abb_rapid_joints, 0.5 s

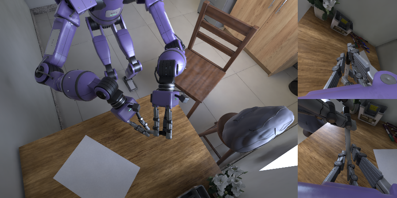R joints 77 57 -24 100 -125 67 23, 773 -127 80, 62 35 -70, 41 -91 -10, 12. L joints 91 25 -21 86 -153 72 76, 835 -73 147, 73 -38 -56, 19 -68 71, 14. Torso joints 258. Camera 968 -247 776, -41 26 -88, 45 89 6
T_ROB_R: MoveAbsJ [77.1,57.0,-24.1,100.4,-124.8,67.0,22.8], vmax, fine, tool0;
T_ROB_R: g_MoveTo 11.5;
T_ROB_L: MoveAbsJ [90.7,25.2,-21.0,86.4,-153.0,71.6,75.9], vmax, fine, tool0;
T_ROB_L: g_MoveTo 14.5;
Set_torso [258.0];

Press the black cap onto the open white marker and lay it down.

T_ROB_R: MoveAbsJ [76.9,57.2,-24.0,100.6,-124.8,67.0,22.8], vmax, fine, tool0;
T_ROB_R: g_MoveTo 6.3;
T_ROB_L: MoveAbsJ [90.7,25.7,-20.9,86.9,-153.0,72.0,75.7], vmax, fine, tool0;
T_ROB_L: g_MoveTo 41.7;
